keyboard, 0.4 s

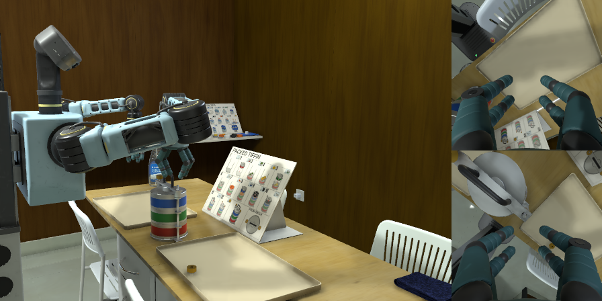R -160 279 1301, 0 100 1, 95 0 -30, 37, tips 19 -27 131, 19 27 131, -19 27 131, -19 -27 131. L -362 295 1648, 0 100 0, 8 0 100, 41, tips 18 28 131, 19 -29 131, -19 -28 131, -19 28 131. Base. Camera 524, 0 16 99, 100 -1 0

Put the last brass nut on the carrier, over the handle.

R> d36 f24 s86 i1 e14
